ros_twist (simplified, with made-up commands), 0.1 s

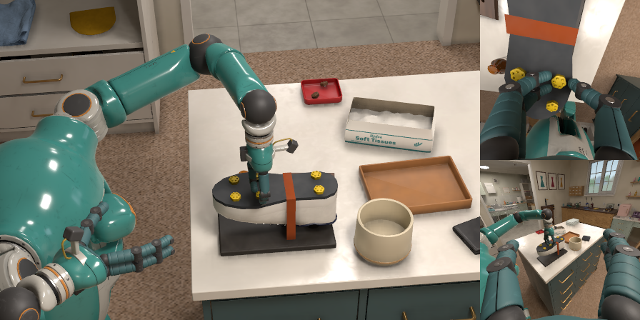R 283 -251 450, 54 84 -7, 84 -54 1, 126, tips 0 -75 146, 12 74 147, -12 74 147. L 445 162 162, 0 0 -100, 29 -96 0, 25, tips 0 21 145, 12 -20 147, -12 -20 147. Base. Camera 603 -1137 1364, -12 75 -65, 99 12 -4

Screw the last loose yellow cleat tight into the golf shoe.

right_twist: {linear: {x: 0.000, y: 0.000, z: 0.000}, angular: {x: 0.00, y: 0.00, z: 0.00}}
right_gripper: {position: 0.126}
right_thumb: {thumb_x: 0.000, thumb_y: 0.000, thumb_z: 0.000}
right_index: {index_x: 0.000, index_y: 0.000, index_z: 0.000}
right_middle: {middle_x: 0.000, middle_y: 0.000, middle_z: 0.000}
left_twist: {linear: {x: 0.004, y: 0.006, z: -0.002}, angular: {x: 0.00, y: 0.00, z: 2.07}}
left_gripper: {position: 0.025}
left_thumb: {thumb_x: 0.000, thumb_y: 0.000, thumb_z: 0.000}
left_index: {index_x: 0.000, index_y: 0.000, index_z: 0.000}
left_middle: {middle_x: 0.000, middle_y: 0.000, middle_z: 0.000}
cmd_vel: {linear: {x: 0.000, y: 0.000}, angular: {z: 0.00}}
